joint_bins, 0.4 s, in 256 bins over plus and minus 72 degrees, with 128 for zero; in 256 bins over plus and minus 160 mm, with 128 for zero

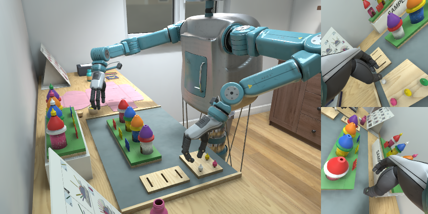R joints 81 23 -77 74 81 -56 -12, 588 -40 125, 0 0 -100, 50 86 0, 60, tips 15 9 124, 21 84 126, 4 84 125. L joints 82 100 -103 125 45 -34 48, 386 433 80, 2 -1 -100, -100 0 -2, 18, tips 15 -30 125, 22 -63 125, 4 -63 126. Torso joints 296. Base. Camera 753 1011 520, -37 -85 -37, -92 40 -1

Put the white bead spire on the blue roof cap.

128 128 128 128 128 128 128 160 128 128 128 128 128 128 128 128 128 127 133 127 130 128 130 124 49 128 128 128 128 128 128 128 128 128 128 128 128 128
